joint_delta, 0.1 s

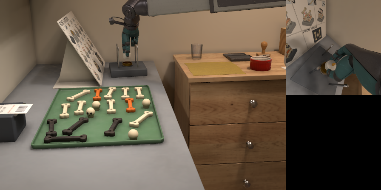R joints 13 83 249 -26 -60 55, 822 -244 91, -1 6 -100, 51 -86 -6, 30, tips 15 23 122, 24 68 123, 6 69 122, -8 28 64, -17 31 56. Torso joints 709. Base. Camera 110 1231 431, 38 -87 -31, -92 -39 -2

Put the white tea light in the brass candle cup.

R500496500499504502485t501512497i499492498m501495498r500500499l500500500 B500500500
